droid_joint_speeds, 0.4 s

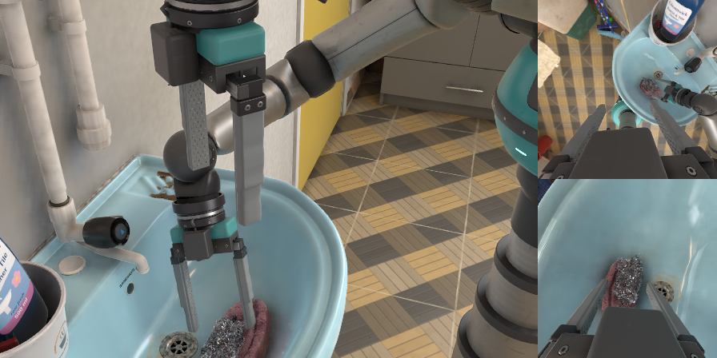R joints 27 45 -38 89 74 -72 -28, 409 -178 767, 8 45 -89, 76 -60 -24, 70. L joints 111 4 -95 61 -70 97 -123, 461 -38 1099, 0 0 -100, 0 -100 0, 80. Torso joints 241. Camera 628 317 1365, -42 -71 -56, -86 51 0

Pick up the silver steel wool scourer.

[-0.02, -0.11, -0.05, -0.13, -0.08, 0.10, -0.06, 0.65, 0.00, 0.00, 0.00, 0.00, 0.00, 0.00, 0.00, 0.00, 0.000]
